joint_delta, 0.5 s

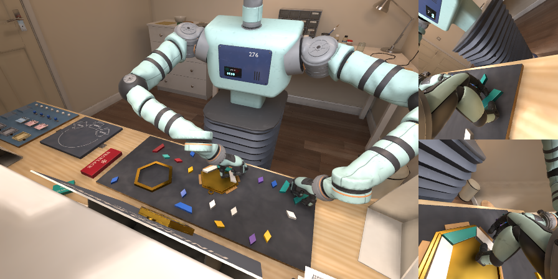R joints 81 30 -84 92 123 -54 -44, 384 77 14, -5 9 -99, -50 86 11, 15, tips 14 20 90, 14 59 91, 5 37 62. L joints 60 79 -74 102 145 -77 -83, 385 286 7, -2 -3 -100, 57 82 -4, 6, tips 15 -25 90, 15 -50 91, 5 -36 55. Torso joints 170. Base. Camera 891 210 543, -74 -33 -59, -41 91 1

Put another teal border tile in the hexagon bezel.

R527539528514557446501501t500500500i500500500m500500500 L541494509540500497576494t500494498i501506497m500500498 B500500500
